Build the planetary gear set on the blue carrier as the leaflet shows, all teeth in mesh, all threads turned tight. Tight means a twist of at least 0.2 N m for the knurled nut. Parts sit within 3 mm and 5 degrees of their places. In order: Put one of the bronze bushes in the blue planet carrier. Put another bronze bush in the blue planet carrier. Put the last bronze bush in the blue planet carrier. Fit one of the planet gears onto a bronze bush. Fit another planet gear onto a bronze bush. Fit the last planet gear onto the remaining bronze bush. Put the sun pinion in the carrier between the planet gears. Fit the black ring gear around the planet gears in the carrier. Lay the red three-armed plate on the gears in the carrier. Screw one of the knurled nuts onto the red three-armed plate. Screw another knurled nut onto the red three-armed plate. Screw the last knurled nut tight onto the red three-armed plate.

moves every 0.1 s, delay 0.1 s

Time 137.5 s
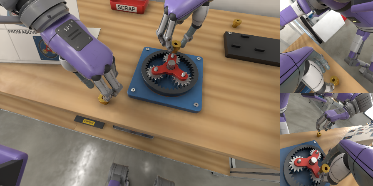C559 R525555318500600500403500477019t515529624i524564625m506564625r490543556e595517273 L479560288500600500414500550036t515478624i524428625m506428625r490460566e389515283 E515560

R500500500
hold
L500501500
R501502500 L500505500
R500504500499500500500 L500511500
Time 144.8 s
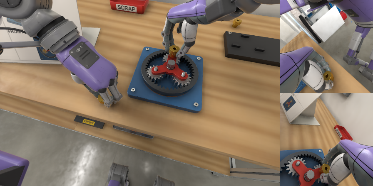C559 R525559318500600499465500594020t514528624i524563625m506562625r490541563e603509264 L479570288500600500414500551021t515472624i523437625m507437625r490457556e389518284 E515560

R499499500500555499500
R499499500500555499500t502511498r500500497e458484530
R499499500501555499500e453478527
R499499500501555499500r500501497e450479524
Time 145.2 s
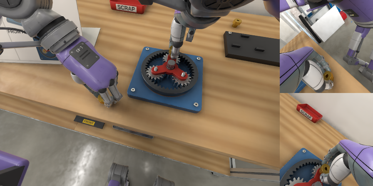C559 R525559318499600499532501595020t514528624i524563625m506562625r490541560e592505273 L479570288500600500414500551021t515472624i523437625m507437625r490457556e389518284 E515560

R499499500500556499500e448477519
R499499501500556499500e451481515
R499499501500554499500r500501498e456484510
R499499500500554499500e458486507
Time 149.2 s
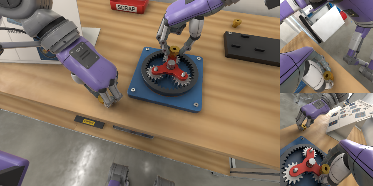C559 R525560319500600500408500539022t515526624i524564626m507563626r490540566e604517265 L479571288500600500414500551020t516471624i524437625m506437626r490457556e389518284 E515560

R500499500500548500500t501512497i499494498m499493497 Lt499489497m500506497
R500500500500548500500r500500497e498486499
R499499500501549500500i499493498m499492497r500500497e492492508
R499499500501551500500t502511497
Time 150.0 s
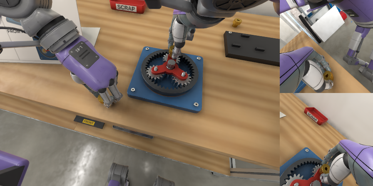C559 R525559318499600499530501595020t513528624i524563625m506562625r490541558e590504274 L479570288500600500414500551020t516471624i524437625m506437625r490457556e389518284 E515560

R499499500501556498500t503512498m500493498r500501498e449479523
R499499500500555499500e450476516
R499499500500554499500e453480512
R499499500500554499500t504512497m500493497r500501499e457486509
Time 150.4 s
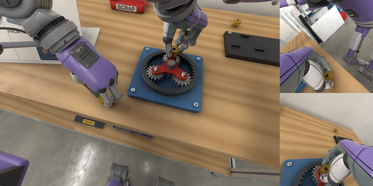C559 R525559318499600500590501544020t513528624i524563625m506562626r490542556e571496282 L479570288500600500414500551020t516471624i524437625m506437625r490457556e389518284 E515560

R499499501500555499500e459487506
R499499501500556499500e463488503
R499498501500543499500t502506499i500497500m500496499e473493502
R499499501501522500500t499500500i500499500m500499500
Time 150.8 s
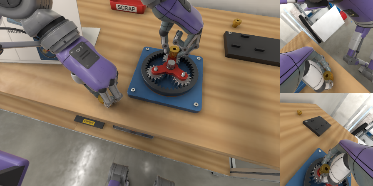C559 R525559318500600499596500473020t514528624i524564625m506563626r490543556e557492283 L479570288500600500414500551020t516471624i524437625m506437625r490457556e389518284 E515560

R499499501501496500500t500499500i500501500m500501500
R500499501500468500500t500498500m500501499
R500499501500452500500t501497500i500502499m500502499
R500500500500446500500t500497500i500503500m500502500e525486487
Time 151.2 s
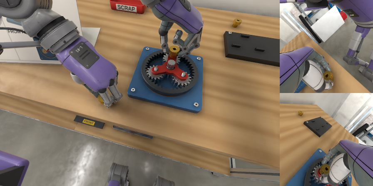C559 R525559318500600500600500507024t513526624i524565625m506565626r490543556e561489281 L479570288500600500414500551020t516471624i524437625m506437625r490457556e389518284 E515560

R499500500500445500500t500497500i500504500m500504500e535496488
R500500500500446500500m500504500r500499502
R500500500500446501500t501500500r500498506e549514487
R500500499500446501500r500497506e552520484
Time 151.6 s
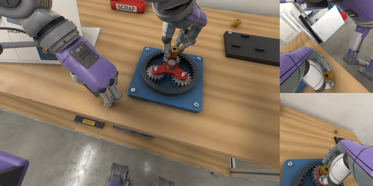C559 R524559318500600500565500576031t514523624i524569625m506570626r490541558e577490276 L479570288500600500414500551020t516471624i524437625m506437625r490457556e389518284 E515560

R501500500500445500500r500499506
R501500500500446500500t501501500r500500505
R500500500500448501500m501499499e541518474
R500501500500448501500
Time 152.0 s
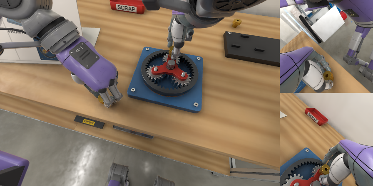C559 R524559318501600500491500600030t515524624i524569625m506570626r490540565e597498267 L479570288500600500414500551020t515471624i524437625m506437625r490457556e389518284 E515560

R501501500500449501500
R501500501500453501500
R501500501499455501500 Li498506499
R500500501499457501500
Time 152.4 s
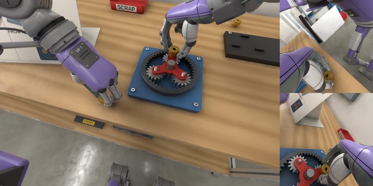C559 R525559318501600500429500570029t515524624i524569625m507569625r490540566e605506261 L479570288500600500414500551020t515471624i524437625m506437625r490457556e389518284 E515560

R500500501499455501500e498539513
R500501501500453500500
R500502501500449500500
R499500500500459500500t500505500i500495500m500496500
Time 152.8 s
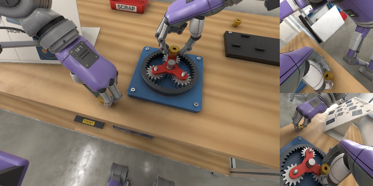C559 R525559318500600501400500509029t515524624i524569625m507569625r490540566e601519268 L479570288500600500414500551020t515472624i524437625m506437625r490457556e389518284 E515560

R499500499499477500500
Rt500505500i500495500m500496500
R500500500t500499500i500495500m500495500
R500500500500501500500i499500500
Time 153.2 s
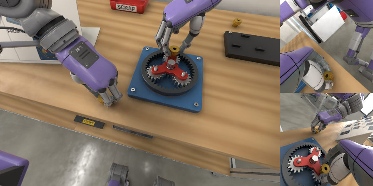C559 R525559318500600500401500489022t515527625i524564626m507564625r490540566e598521272 L479570288500600500414500551020t515472624i523437625m506437625r490457556e389518284 E515560

Rt500504499i499499500m499500500
Rt501510498i499497499m499500499r500500499
Rt501512498i500495499m500498499r500500497
Rt501510498m500497499
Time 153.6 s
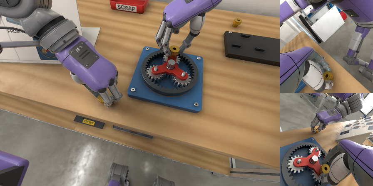C559 R525559318500600500401500490021t515528625i524564626m506564625r490540564e598521271 L479570288500600500414500551020t515472624i523437625m506437625r490457556e389518284 E515560

R499500501500512500500r500500497
R500501501500533500500t500509498m500497499r500500497
R500501500500547500500i499495498e520481477
R500500500500550500500t501510497i498494498r500500497
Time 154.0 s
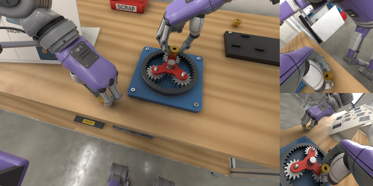C559 R525559319501600500404501529020t514528625i524563626m506563625r490540561e603518266 L479570288500600500414500551020t515472624i523437625m506437625r490457556e389518284 E515560

R499500500500548501500t502512497m500497499
R499500500500547501500t503512497m500496498r500501497
R499500500500548500500e494489504
R499500500500550500500r500501498
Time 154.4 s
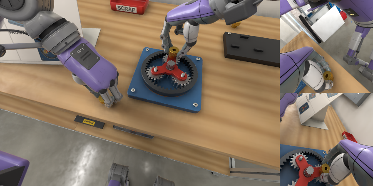C559 R525559318500600500445501583019t513528624i524563625m506563625r490541557e605511263 L479571288500600500414500551020t515472624i523437625m506437625r490457556e389518284 E515560

R499500500500553500500m500497499r500501499
R499500501500554500500
R499500501500556500500e459483530
R499500501500556499500e453480529
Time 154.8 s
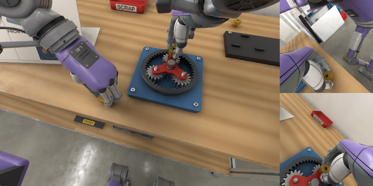C559 R525559318499600500519501598019t513528624i524563625m506563625r490542556e593505272 L479570288500600500414500551020t515472624i523437625m506437625r490457556e389518284 E515560

R499500501500555499500e452483526
R499500501500555499500t506512497r500501499e449478520
R499500501499555499500e451481516
R499499501499555499500e454485512
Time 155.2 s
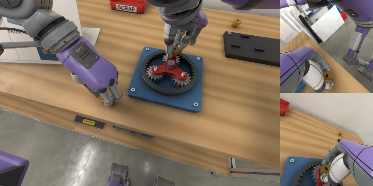C559 R525559318499600500584501554019t513528624i523563625m506563625r490543555e574497281 L479570288500600500414500551020t515472624i523437625m506437625r490457556e389518284 E515560

R499500501499554499500e458487508
R500499500499556499500e458486505
R499499501499553499500t505510498i499495499e467492503
R499499501500536500500t501504499i500498499m500499499
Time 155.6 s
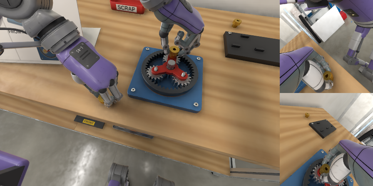C559 R525559318500600500598500480019t513529624i523563625m506564625r490543555e558492283 L479570288500600500414500551020t515472624i523437625m506437625r490457556e390518284 E515560

R499499501500513500500t500499500i500500499m500501500
R500500500499484500500t500498500i500501500
R500500500499460500500t500498500i500502500m500501500e512488492
R499499500499448500500t500498500i500503500m500502500
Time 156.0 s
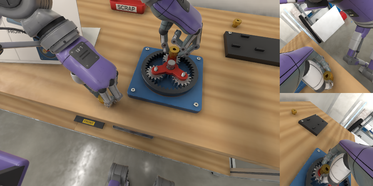C559 R525559319500600501600500496023t513527624i524564625m506566625r490543555e559490282 L479570288500600500414500551020t515472624i523437625m506437625r490457556e389518284 E515560

R499499499499446500500t500496500i500503500m500503500
R500500499500445500500e539502489
R500500499500447500500t501499500i500502500r500499503
R500500500500447501500i500502500r500497506e549517486 Lm501505498
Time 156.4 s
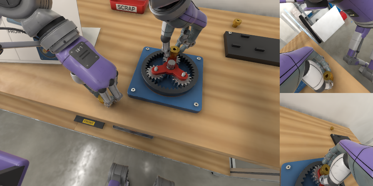C559 R525559318500600500573500568030t513523624i524568625m506569625r490543556e574489277 L479570288500600500414500551020t515472624i523437625m506437625r490457556e389518284 E515560

R500500500500446501500t501501500r500498507
R501500500500446500500m500501500r500499506
R501500500500446500500t501500500r500500504
R500501500500447501500t501500500r500500503e540519474
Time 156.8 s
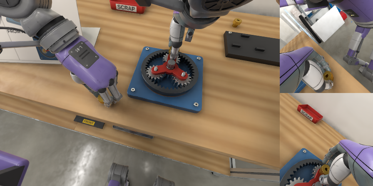C559 R524559318501600500502500600030t514524624i524569625m506569625r490541564e594497268 L479570288500600500414500551020t515472624i524437626m507437625r490457556e389518284 E515560

R501501500500449501500
R501500501500451501500
R501500501499454501500
R500500502499457501500
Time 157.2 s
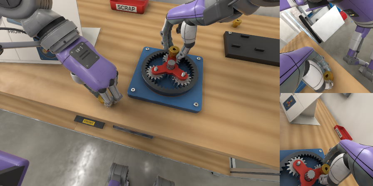C559 R525559318501600500435500576030t515524624i524569625m506570625r490541566e604505261 L479570288500600500414500551020t515472624i524437626m507437625r490457556e389518284 E515560

R500500502499457501500e501534508
R500500501500455501500e495542516
R500501500500451500500
R500501500500450500500t500502500i500498500m500498500
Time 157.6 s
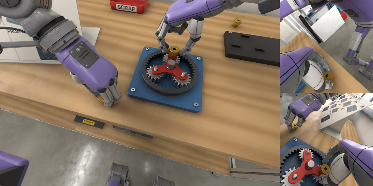C559 R525559318500600501402500521030t515524624i524569625m506570625r490541566e603519267 L479570288500600500414500551020t515472624i524437626m507437625r490457556e389518284 E515560

R499500500499465500500t500505500i500496500m500495500
R500500500499485500500i500496500
Rt500501500i500496500m500495500
R500501500500503500500t500499500i500496500m500495500
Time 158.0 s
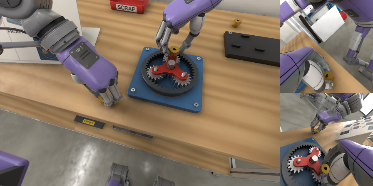C559 R525559318499600500401499489023t515527625i524565625m506564625r490541566e598522272 L479570288500600500414500551020t515472624i524437626m507437625r490457556e389518284 E515560

R500501500500521499500i500501500m500495500e512491488
R501501500500541499500t501506499i500499500m500500499
R501499500500549500500t501510498i499497499m500498498r500500498
R500500500500549501500t501513497i499494498m500496497r500500497
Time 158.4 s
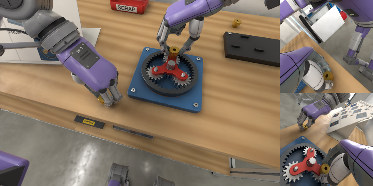C559 R525560319501600499407501536021t515528624i524565626m506563625r490541565e604518265 L479571288500600500414500551020t515472624i524437626m507437625r490457556e389518284 E515560

R499500500501548500500t501510497m500494498r500500497 Lt501488497m499505499
R499499499501548500500t502511497r500500497
R499499500500549501500i499495499r500500497e491489507
R499499500500551501500r500500497
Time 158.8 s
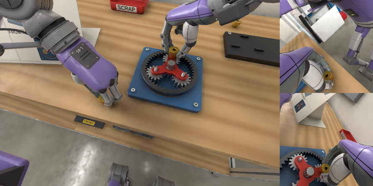C559 R525560318500600499452501588020t514528624i524564625m507563625r490541561e604511263 L479570288500600500414500551020t515472624i524437626m506437626r490457556e389518284 E515560

R499499500500553500500r500501497
R499499500500555500500
R499499500500555499500r500501497e457479529
R499499501500555499500
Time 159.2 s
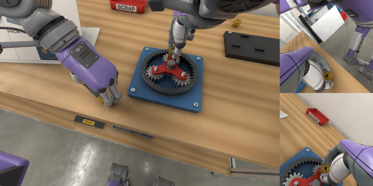C559 R525559318499600500527501596020t514528624i524563625m507563625r490542558e591505274 L479570288500600500414500551020t515471624i524437626m506437626r490457556e389518284 E515560

R498499501500555499500e449479524
R499499501500555499500t504512497r500501499e449475517
R499499500500556499500e450477513
R499499501499554499500e456484509
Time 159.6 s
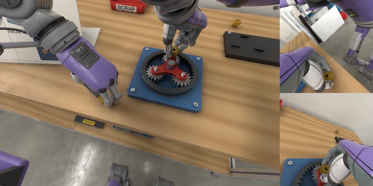C559 R525560318499600501588500548020t513528624i523563625m507563625r490543556e572496281 L479570288500600500414500551020t515471624i524437626m506437626r490457556e389518284 E515560

R499499501499555500500e459488507
R499499501499555500500e463489504
R499499501500546500500
R499499501500527500500e485498502
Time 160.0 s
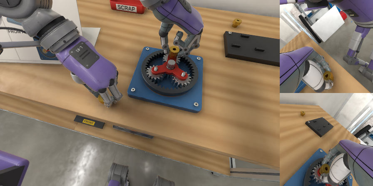C559 R525559318500600501597500475020t513529624i523563625m507563625r490543556e558493284 L479570288500600500414500551020t515471624i524437626m506437626r490457556e389518284 E515560

R499499501499509500500
hold
Rt505511498
Rt503507499i500497499m500496499
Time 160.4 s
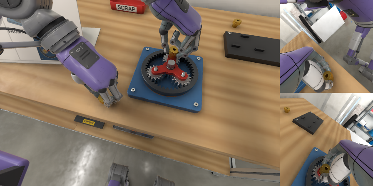C559 R525560318500600500595500468020t513529624i524563625m507563625r490543556e556492284 L479570288500600500414500551020t515471624i524437626m506437626r490457556e389518284 E515560

R500499501500501501500t500501500i500499500m500499500 Lt501489497i499507498m500506497
R500499501500493501500t500499500i500501500m500501500
R499499501499472500500t500499500i500502500m500501500
R499500501499454500500t501498500i500503500m500502500
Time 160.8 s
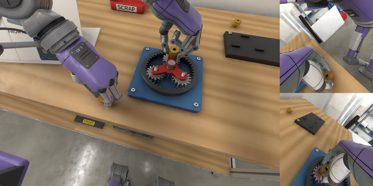C559 R525559318500600500599500484023t513527624i524565625m506565626r490543556e558491283 L479570288500600500414500551020t516472624i524437625m506437625r490457556e389518284 E515560

R499500500500447500500t500497499i500503500m500502499
R500500499500446500500i500503500m500503499
R500500499499445500500t500499500e541501487
R500500499499445500500t501500500m500502500r500498505
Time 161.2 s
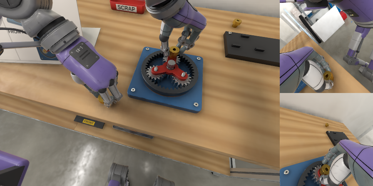C559 R525559318500600500581500559029t513524624i524568625m507568625r490543556e571489278 L479570288500600500414500551020t516472624i524437625m506437625r490457556e389518284 E515560

R500500500500446501500t501500501i500501500r500497506e553519484
R500500500500447501500r500498508
R501501500500447501500t501500500
R501500500500446500500t501500500r500500504
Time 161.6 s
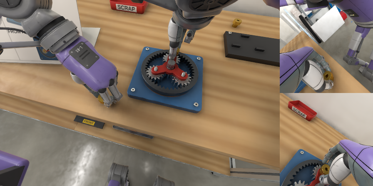C559 R524559318500600500515500599030t514525624i524569625m506569625r490540564e592496270 L479570288500600500414500551020t516472624i524437625m506437625r490457556e389518284 E515560

R501500500500447500500e536518475
R500500500500449501500
R501500501499452501500
R501500502499455501500
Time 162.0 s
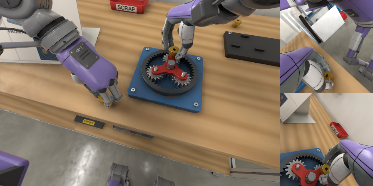C559 R525559318501600500443501582030t515524624i524569625m506569625r490540566e604504262 L479570288500600500414500551020t516472624i524437625m506437625r490457556e389518284 E515560

R500501502499457501500
R500501501500456501500e500539511
R500500500500453501500
R501501500499450500500
